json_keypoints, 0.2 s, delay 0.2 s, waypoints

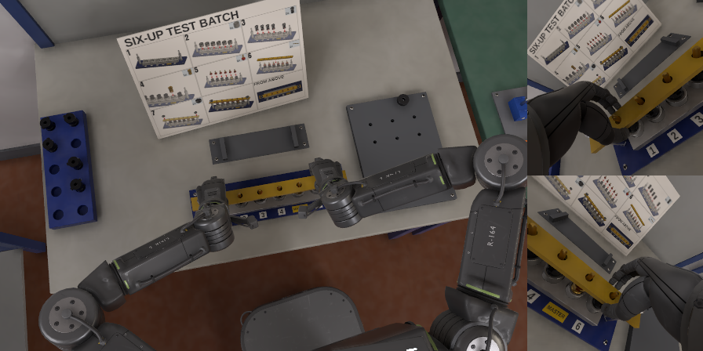R 465 -114 83, 0 0 -100, 99 -13 0, 32, tips 12 17 104, 20 62 105, 5 62 105, -8 36 47, -18 35 43. L 495 119 82, 0 0 -100, -99 14 0, 32, tips 13 -17 104, 20 -61 105, 5 -61 105, -9 -36 48, -18 -35 44. Base. Camera 246 88 1170, 24 -7 -97, -30 -95 0
{"right": {"points": [465.6, -113.1, 202.7, 439.6, -110.1, 82.7, 491.3, -116.9, 82.7], "thumb": [12.0, 17.0, 104.2], "index": [20.0, 61.6, 105.5], "middle": [5.5, 61.8, 105.1], "ring": [-8.1, 35.5, 47.2], "little": [-18.3, 34.6, 43.2]}, "left": {"points": [494.5, 118.4, 201.7, 469.1, 122.5, 81.7, 520.6, 115.4, 81.8], "thumb": [12.5, -16.8, 104.3], "index": [19.7, -61.4, 105.3], "middle": [5.2, -61.3, 105.3], "ring": [-8.8, -35.5, 48.0], "little": [-18.2, -34.7, 43.7]}, "base": [0.0, 0.0, 0.000]}

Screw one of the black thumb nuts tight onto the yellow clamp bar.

{"right": {"points": [499.0, -149.5, 245.3, 462.1, -144.3, 125.3, 535.7, -153.8, 125.2], "thumb": [12.0, 5.7, 104.2], "index": [20.1, 73.0, 105.5], "middle": [5.5, 72.2, 105.1], "ring": [-8.0, 33.3, 52.6], "little": [-18.2, 33.6, 47.2]}, "left": {"points": [494.0, 130.3, 273.3, 457.6, 134.9, 153.5, 529.4, 125.6, 153.2], "thumb": [12.5, -6.8, 104.3], "index": [19.7, -71.3, 105.3], "middle": [5.2, -71.7, 105.3], "ring": [-8.8, -34.5, 51.0], "little": [-17.8, -33.6, 47.7]}, "base": [0.0, -0.1, 0.000]}
